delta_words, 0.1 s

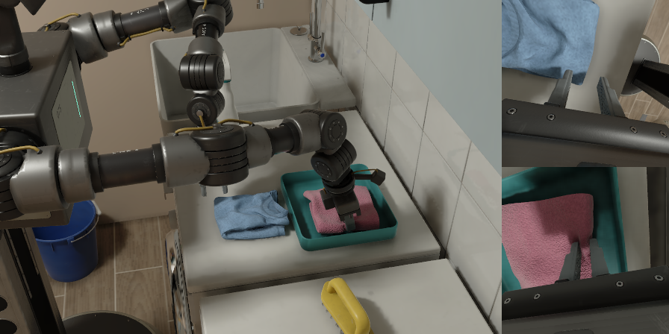R 199 966 1053, 23 97 12, 18 7 -98, 15. L -112 928 1135, 4 98 -21, -98 0 -18, 39. Base. Camera 995, -2 61 80, 100 3 0

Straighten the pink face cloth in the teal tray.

R down 1 away 4 tipnear 2 tipright 1 close 7 L right 0 B500500500
